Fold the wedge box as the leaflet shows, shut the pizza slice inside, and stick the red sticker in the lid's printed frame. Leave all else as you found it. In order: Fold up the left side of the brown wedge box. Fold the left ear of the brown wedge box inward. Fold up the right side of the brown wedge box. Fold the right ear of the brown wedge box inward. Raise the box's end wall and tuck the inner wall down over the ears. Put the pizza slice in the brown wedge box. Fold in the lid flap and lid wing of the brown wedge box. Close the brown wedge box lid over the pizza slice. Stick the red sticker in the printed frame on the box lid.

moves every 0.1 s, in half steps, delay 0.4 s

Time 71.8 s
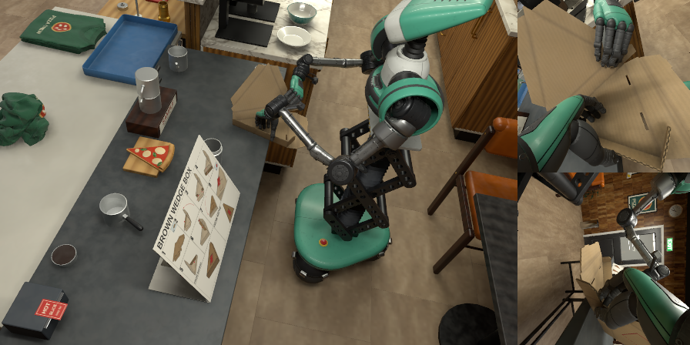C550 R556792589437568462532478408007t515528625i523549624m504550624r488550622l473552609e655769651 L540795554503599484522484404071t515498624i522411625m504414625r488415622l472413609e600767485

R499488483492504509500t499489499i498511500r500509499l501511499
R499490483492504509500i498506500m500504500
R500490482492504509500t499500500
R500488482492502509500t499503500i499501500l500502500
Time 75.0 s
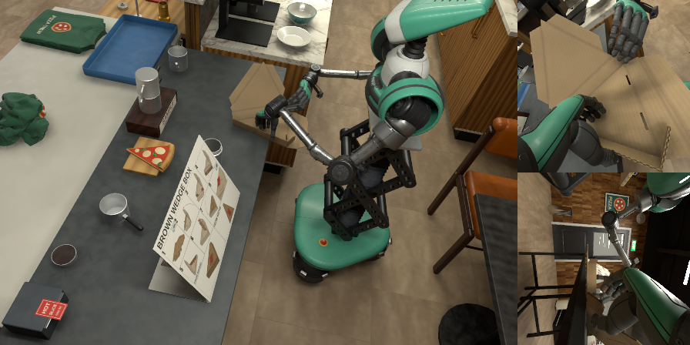C550 R562793591423542452530458414046t515516624i521577625m504577625r487578622l473580609e671773639 L540795554503599485522484404071t515498624i522411625m504413625r488415622l472413609e600767485

R478470452510522495500
R456478456510520495500 L498530496490500496500
R440494471510520495500
R437506484510520495500t499503500
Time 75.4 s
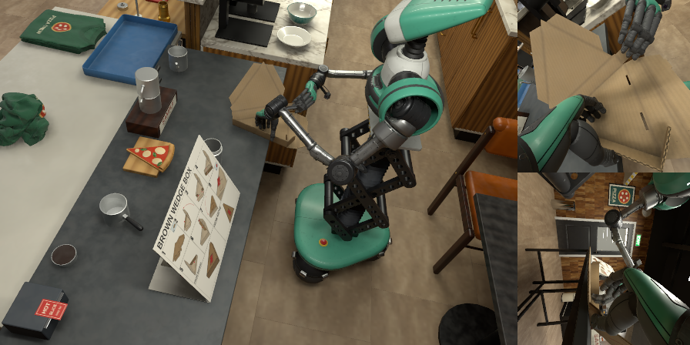C550 R569792590420547463519462409046t515515624i521577625m504577625r487578622l473580609e682769637 L540795554503599484523484404071t514498624i522411625m504413625r488415622l472413609e600767485

R453512496507514495500t498502500
R483504498 L500528494
R518492492
R544480480500500500500
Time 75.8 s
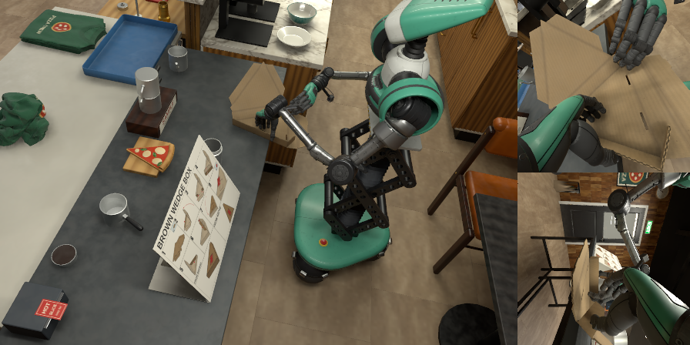C550 R561789582417552479504468405046t516516624i521577625m504577625r487578622l473580609e676772636 L540795554503599485522484404071t515498624i522411625m504413625r488415622l472413609e600767485

R557480468
R560486465t501499500
R562490478
R561490498
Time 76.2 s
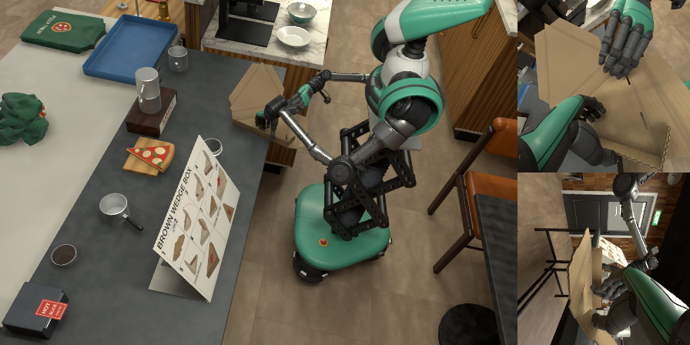C550 R560789581417553484500470404044t514518624i521577625m504577625r487578622l473580609e679772635 L540795554503599485522484404071t515498624i522411625m504413625r488415622l472413609e600767485

R540494506
hold
hold
R494502500
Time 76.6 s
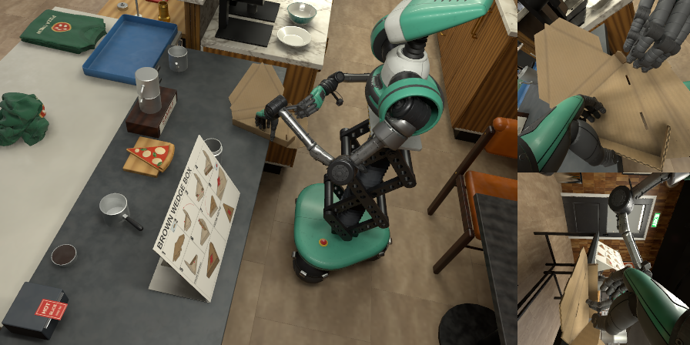C550 R573785576417553484499470405045t515517624i521577625m504577625r487578622l473580609e691765635 L540795554503599485522484404071t515498624i522410625m504413625r488415622l472413609e600767485

hold
R496502502e496498510
Re486490541
Re474482565
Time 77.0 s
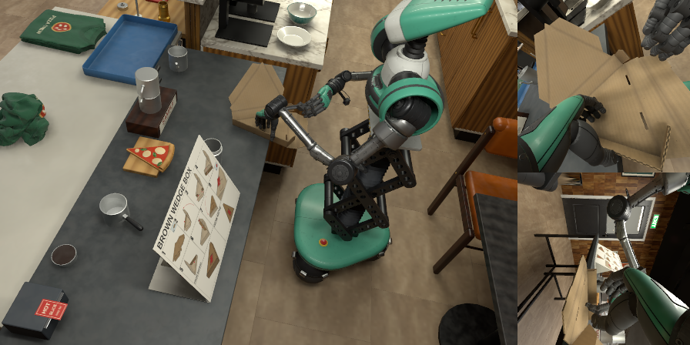C550 R577785577417553484500470405045t515517624i521577625m504577625r487578622l473580609e693763636 L540795554503599485522484404071t515498624i522410625m504413625r488415622l472413609e600767485

Re468476573
Re465474567
Re466474560
Re467476553
